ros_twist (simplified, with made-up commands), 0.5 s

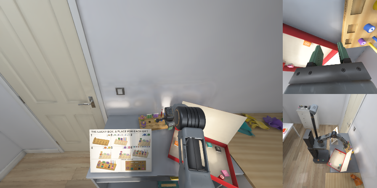R 589 -71 124, 8 -12 -99, 97 25 5, 44. Base. Camera 29 167 808, 85 1 -53, 1 -100 0

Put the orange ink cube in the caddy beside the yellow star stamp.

twist: {linear: {x: -0.133, y: -0.093, z: -0.040}, angular: {x: 0.19, y: 0.02, z: -0.99}}
gripper: {position: 0.044}
cmd_vel: {linear: {x: 0.000, y: 0.000}, angular: {z: 0.000}}
